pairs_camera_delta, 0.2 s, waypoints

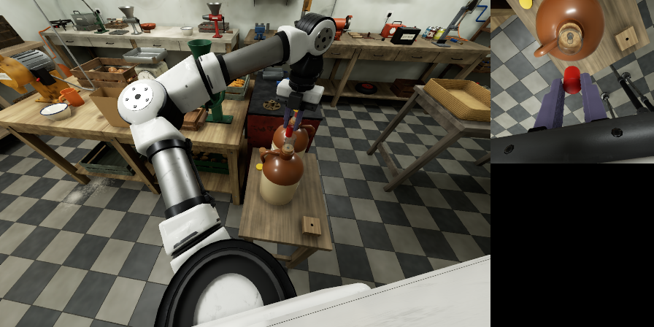R 143 -120 509, 0 66 75, 88 35 -31, 21. Base. Camera 747, 0 -65 -76

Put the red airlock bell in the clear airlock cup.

position x=+17 y=-15 z=+17 rotation rx=+0.4 ry=+0.0 rz=-0.1 grip=-4 | base forward=+0 left=+0 turn_left=+0.0
